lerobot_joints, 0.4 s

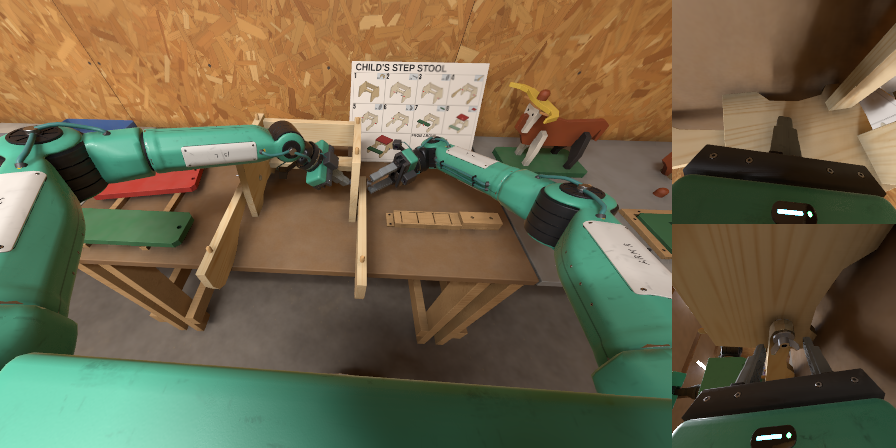R joints 75 22 -93 47 -15 93 149, 663 -68 74, -51 84 -17, 30 -1 -95, 55. L joints 89 34 -99 96 -87 38 142, 662 16 79, 27 -62 -74, 94 0 34, 0. Torso joints 601. Base. Camera 133 5 537, 63 4 -78, 6 -100 0
{"right_j1.pos": 75.1, "right_j2.pos": 21.9, "right_j3.pos": -92.9, "right_j4.pos": 46.8, "right_j5.pos": -15.2, "right_j6.pos": 92.5, "right_j7.pos": 149.1, "right_grip.pos": 50, "left_j1.pos": 88.6, "left_j2.pos": 34.0, "left_j3.pos": -99.2, "left_j4.pos": 95.7, "left_j5.pos": -87.2, "left_j6.pos": 37.8, "left_j7.pos": 142.1, "left_grip.pos": 0, "t1.pos": 601.2, "forward.pos": 0.0, "left.pos": 0.0, "turn_left.pos": 0.0}

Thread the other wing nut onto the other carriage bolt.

{"right_j1.pos": 75.6, "right_j2.pos": 24.3, "right_j3.pos": -92.7, "right_j4.pos": 47.3, "right_j5.pos": -17.0, "right_j6.pos": 94.6, "right_j7.pos": 145.4, "right_grip.pos": 45, "left_j1.pos": 91.7, "left_j2.pos": 35.8, "left_j3.pos": -98.8, "left_j4.pos": 96.7, "left_j5.pos": -85.1, "left_j6.pos": 44.0, "left_j7.pos": 132.6, "left_grip.pos": 19, "t1.pos": 601.4, "forward.pos": 0.0, "left.pos": 0.1, "turn_left.pos": 0.0}
